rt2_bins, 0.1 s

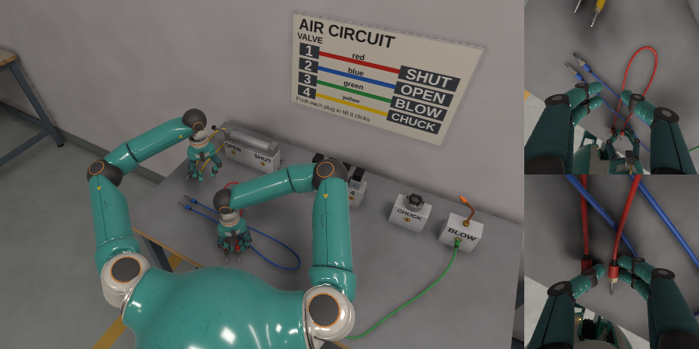R 349 58 18, 0 -3 -100, 44 -90 3, 18, tips 0 -18 146, 12 17 147, -12 17 147. L 540 199 143, 0 0 -100, 40 -92 0, 25, tips 0 21 146, 12 -20 147, -12 -20 147. Base. Camera -239 -180 1015, 67 16 -72, 19 -98 -4

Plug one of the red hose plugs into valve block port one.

0 128 128 128 128 128 128 238 128 130 128 128 127 128 128 127 128 128 128 128 128 128 128 205 128 128 128 128 128 128 128 128 128 128 128 128
